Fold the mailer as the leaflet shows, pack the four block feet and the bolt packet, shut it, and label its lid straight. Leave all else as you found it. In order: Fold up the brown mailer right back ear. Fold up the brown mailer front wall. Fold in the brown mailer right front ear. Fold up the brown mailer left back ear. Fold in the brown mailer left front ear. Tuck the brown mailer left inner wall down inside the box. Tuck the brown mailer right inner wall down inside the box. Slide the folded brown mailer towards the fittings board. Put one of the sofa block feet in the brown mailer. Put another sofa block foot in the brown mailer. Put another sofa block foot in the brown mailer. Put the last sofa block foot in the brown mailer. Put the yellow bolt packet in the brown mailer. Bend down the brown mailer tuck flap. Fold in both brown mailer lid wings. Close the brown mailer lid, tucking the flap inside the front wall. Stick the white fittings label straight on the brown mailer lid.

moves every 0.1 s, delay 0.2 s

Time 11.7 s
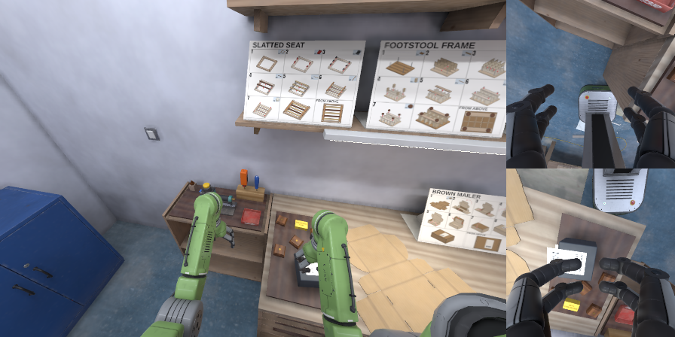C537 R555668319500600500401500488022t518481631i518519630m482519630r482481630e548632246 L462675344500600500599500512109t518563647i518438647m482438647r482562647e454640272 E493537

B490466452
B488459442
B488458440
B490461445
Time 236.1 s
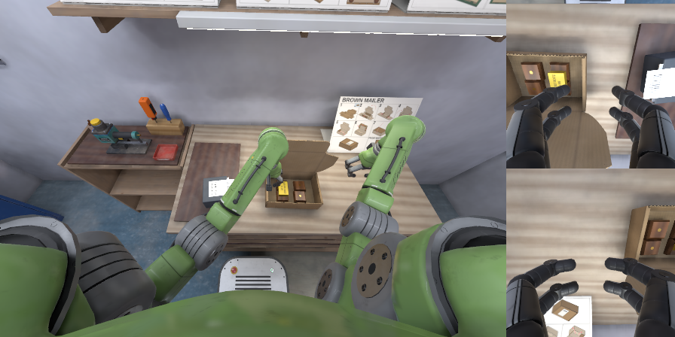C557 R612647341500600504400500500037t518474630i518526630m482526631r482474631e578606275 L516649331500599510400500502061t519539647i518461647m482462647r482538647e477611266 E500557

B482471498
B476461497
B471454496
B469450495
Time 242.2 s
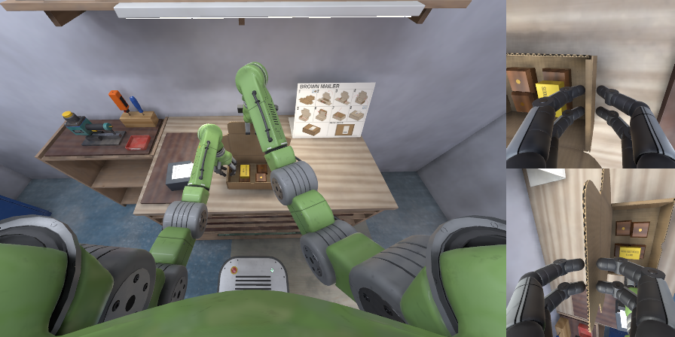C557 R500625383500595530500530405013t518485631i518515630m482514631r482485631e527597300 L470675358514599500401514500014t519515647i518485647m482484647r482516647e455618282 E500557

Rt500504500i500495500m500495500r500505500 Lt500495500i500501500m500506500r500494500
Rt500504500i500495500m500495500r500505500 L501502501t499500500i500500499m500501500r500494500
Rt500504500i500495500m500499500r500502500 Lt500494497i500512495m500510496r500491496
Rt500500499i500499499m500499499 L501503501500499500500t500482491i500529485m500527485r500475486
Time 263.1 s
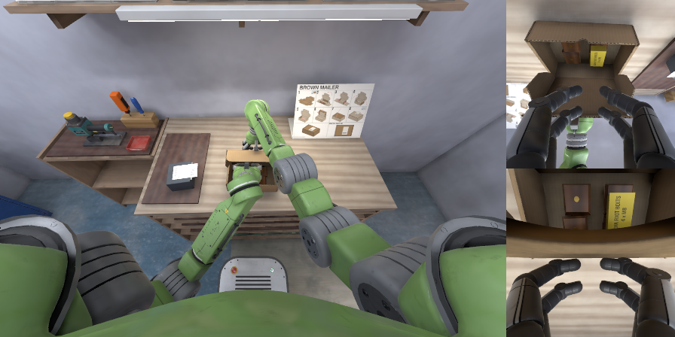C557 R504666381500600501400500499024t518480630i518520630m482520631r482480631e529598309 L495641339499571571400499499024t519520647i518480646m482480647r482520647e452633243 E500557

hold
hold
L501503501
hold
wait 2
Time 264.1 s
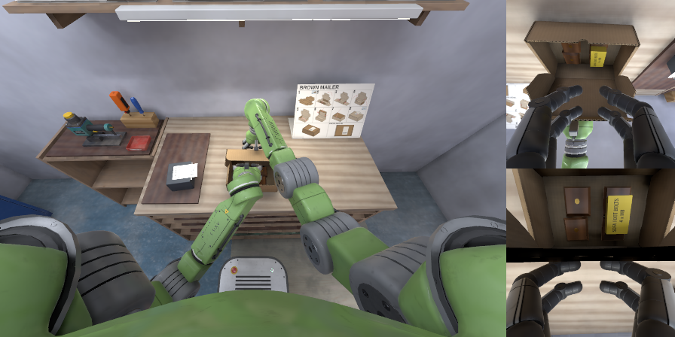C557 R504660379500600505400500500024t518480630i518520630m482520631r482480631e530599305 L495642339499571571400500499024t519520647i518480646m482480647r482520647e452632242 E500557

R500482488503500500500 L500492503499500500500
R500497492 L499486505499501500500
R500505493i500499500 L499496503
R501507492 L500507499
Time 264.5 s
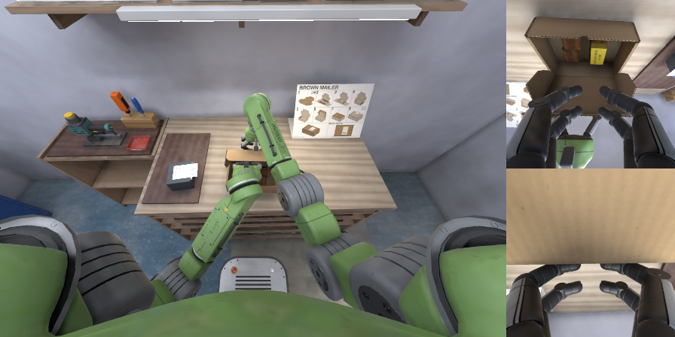C557 R504648373500599514400499501024t518480630i518520630m482520631r482480631e531602296 L495639340500571571400500500024t519520647i518480646m482480647r482520647e452632244 E500557

R501507492t500500501 L500511497
R500505495i500500501 L501509497
R500505496 L501509498
R500505497i500501501 L501509499
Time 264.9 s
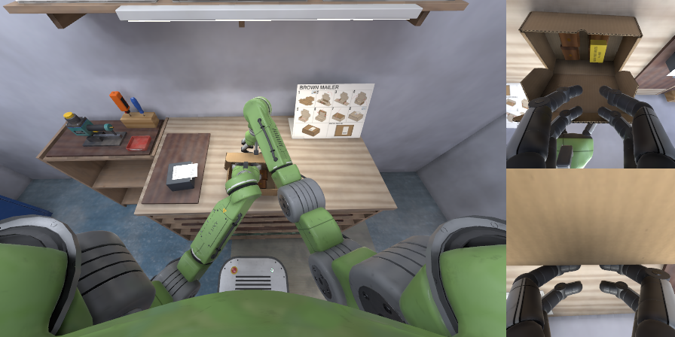C557 R504650369500599513400499501023t518480631i518519630m482520631r482480631e532604292 L495640339500571570400500500024t519520647i518480646m482480647r482520647e452632243 E500557

L501506500
hold
R501502501i500502501
hold
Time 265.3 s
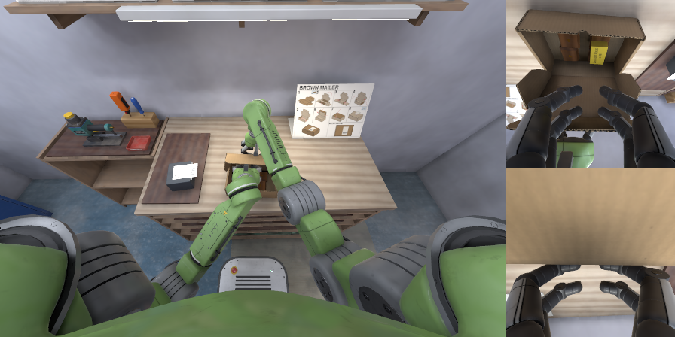C557 R504651368500599513400500501023t518480631i518519630m482520631r482480631e532605291 L495643338500571571400500500024t519520647i518480646m482480647r482520647e451633242 E500557

R504502502t500498500i500503501m500501500r500498500 L499503498t500502500i500498500m500499500r500502500
R521499507500500499500i500504501 L491510488501501500500
R539496511501499499500m500501500 L482517480503503500500i500499500
R548495508502499500500i500501500m500501500 L472516489505506501500m500499500
R551497503503499500500i500499499 L464511504507509502500
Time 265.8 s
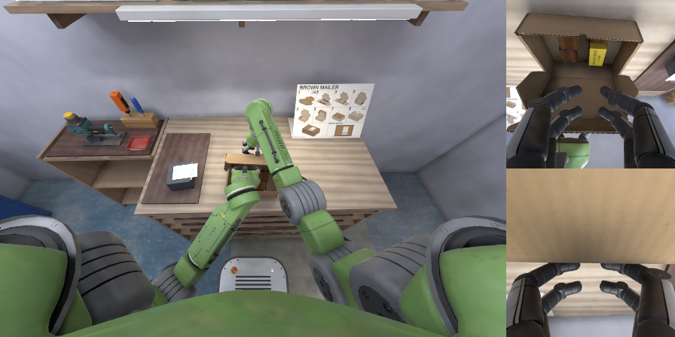C557 R507650369500599512400500501027t518479631i518522631m482521631r482479631e534605291 L493644336500571571400500501026t519521647i518479646m482479647r482521647e448633238 E500557

R551498501503500499500 L461509511508510502500
R551499500503500499500 L463509515509510503500
R549500495505499500500 L469510523509509503500
R545501488508498500500 L476510529509508502500
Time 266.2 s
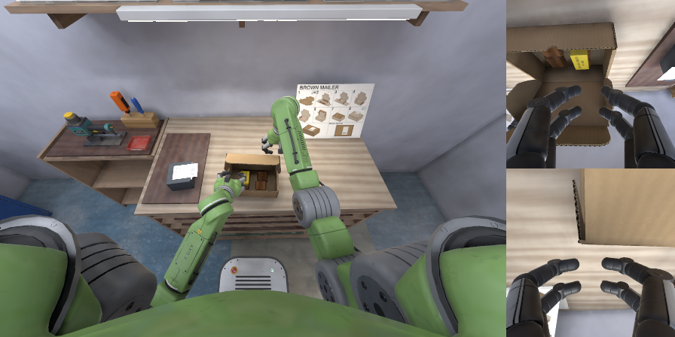C557 R529648371500599517400500499028t518478631i518522631m482522631r482478631e543607289 L479649335508564576401497513027t519522647i518479646m482479647r482522647e441633222 E500557

R541503478512497499500 L486507521506505501500
R536504468515497499500 L495503508
R520505460518496499500e504531432 Le500498499
R503506456520496499500
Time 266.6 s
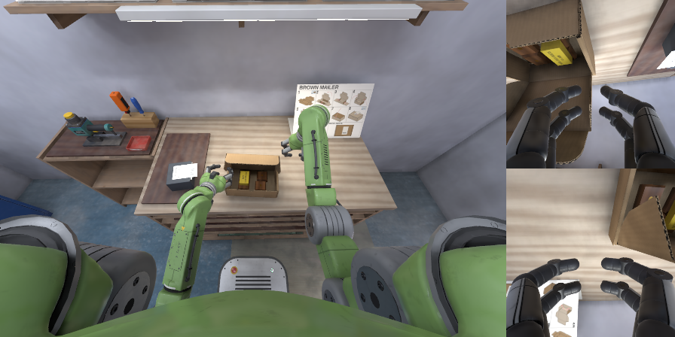C557 R549647366499596529400500496028t518478631i518522631m482522631r482478631e550615275 L468652344516555582403492524027t519522647i518479646m482478647r482522647e449634218 E500557

R491507454521496499500
R484508457521495499500 L500502502
R474511474521495499500
R466514494519496499500
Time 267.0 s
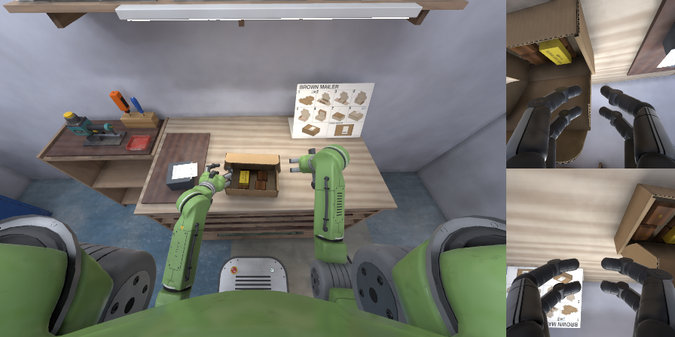C557 R553648348498583556400503491028t518478631i518522631m482522631r482478631e551626243 L468651344516555582403492524027t519522647i518479646m482478647r482522647e449634219 E500557

R463515508517496500500
R464514513515496500500
R473511510511497500500
R485507505506498501500
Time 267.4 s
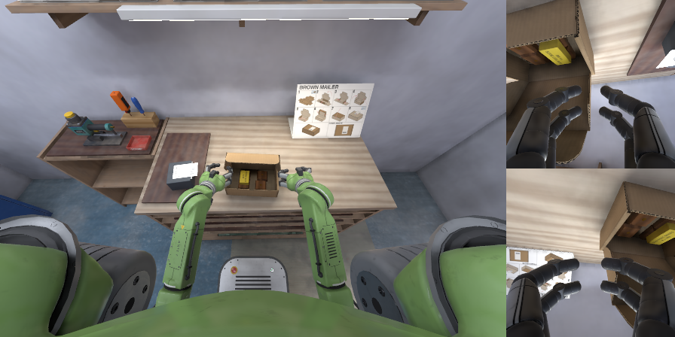C557 R540651343495563577401508486028t518478631i518522631m482522631r482478631e555630222 L468651345516555582403492524027t519522647i518479646m482478647r482522647e449634220 E500557

R493504502
hold
hold
hold
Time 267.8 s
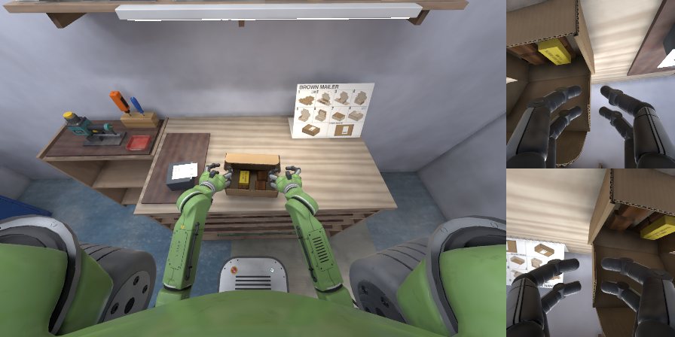C557 R532653345492555583402510485028t518478631i518522631m482522631r482478631e558632220 L468651345516555582403492524027t519522647i518479646m482478647r482522647e449634219 E500557

R497513515504504502500t500503500i500497500m500497500r500503500 L504512514503498499500t500497500i500502500m500504500r500497500
R494523527507506504500t500505500i500495500m500495500r500505500 L507522527506496497500t500495500i500504500m500506500r500495500
R495522529505504503500t500505500i500495500m500495500r500505500 L507521529505497498500t500495500i500504500
R498516524t500504500i500495500m500495500r500505500 L505516524t500495500i500504500m500506500r500495500
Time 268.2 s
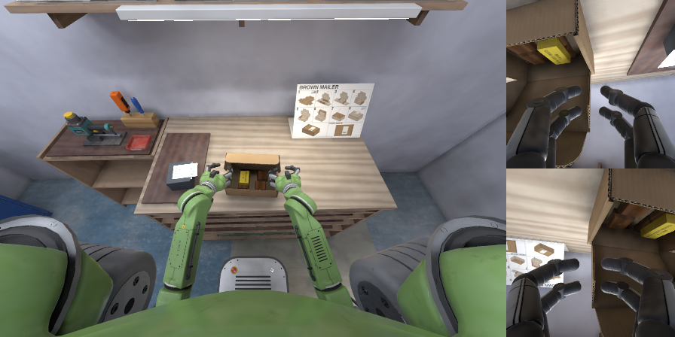C557 R531655348494553585401509487027t518479631i518521630m482521631r482479631e558633223 L468653347515553583403492523026t519521647i518479646m482479647r482521647e449635221 E500557

R500509513i500495500m500495500r500505500 L503509513t500495500i500504500m500506500r500495500
R500504504t500503500i500495500m500495500r500505500 L501503504t500495500i500504500m500506500r500495500
Rt500503500i500495500m500495500r500505500 Lt500495500i500504500m500506500r500495500
Rt500504500i500495500m500495500r500505500 Lt500495500i500505500m500506500r500495500
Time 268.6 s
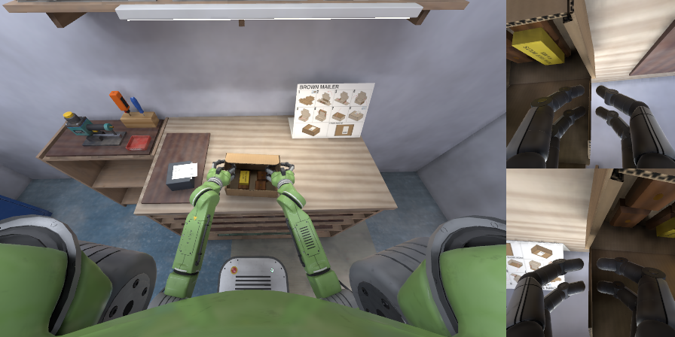C557 R529662356495549587401507491015t518484631i518515631m482515631r482485631e556636229 L470660356514549586402493520015t519514647i518484646m482486647r482515647e450638227 E500557

Rt500504500i500495500m500495500r500505500 Lt500495500i500505500m500506499r500495500
Rt500504500i500495500m500495500r500505500 Lt500495500i500505500m500502499r500495500
Rt500504500i500495500m500495500r500503500 Lt500499500i500505500r500495500
Rt500505500i500499500m500499500r500500499 Li500505500r500499499
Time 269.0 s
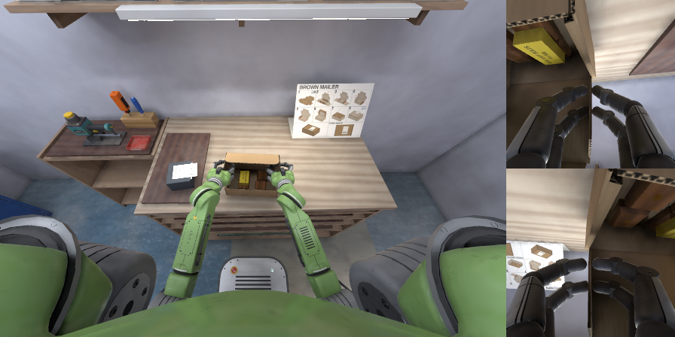C557 R529662357495549587401507491005t518488631i518509631m482509631r482490631e556636230 L470659356514549586402493520004t519508647i518489646m482492648r482510647e449638228 E500557

Rt500503497i500495497m500495497r500506496 Lt500493497i500508497m500511496r500491496
Rt500509492i500485489m500485489r500517489 Lt500481490i500523487m500527486r500476486
Rt500515487i500477481m500476481r500525481 Lt500471482i500536474m500539473r500463474
Rt500516487i500475479m500474479r500526479 Lt500470480i500539471m500541469r500460470
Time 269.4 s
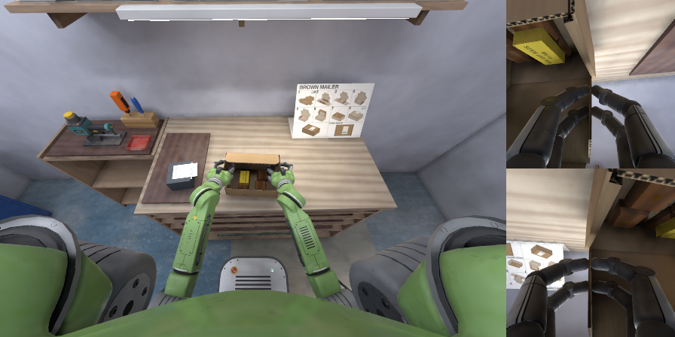C557 R529662357495549587401507491000t518492631i518507631m482507631r482492631e556636230 L470659356514549586402493520000t519507647i518492647m482493647r482507647e449638228 E500557

Ri500475480 Li500538471
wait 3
R501501500
L500501500
hold
hold
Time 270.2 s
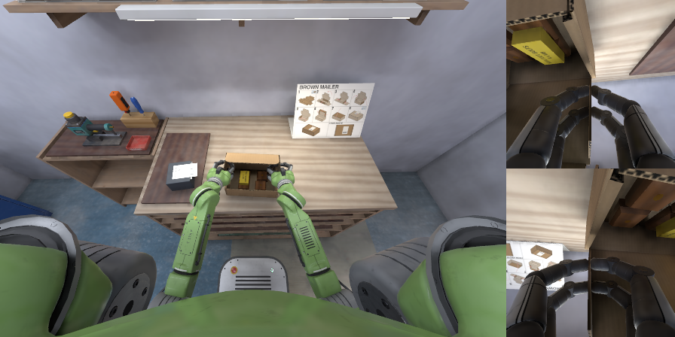C557 R529662356495549587401506491000t518492630i518506630m482506630r482492630e556636229 L470659356514549586402493520000t519505646i518493646m482493646r482506646e449638228 E500557

hold
R499500501499504502500 L502501501499496498500
R498499502498508503500 L504500502497492496500
R497499503497510504500 L505499502496490496500
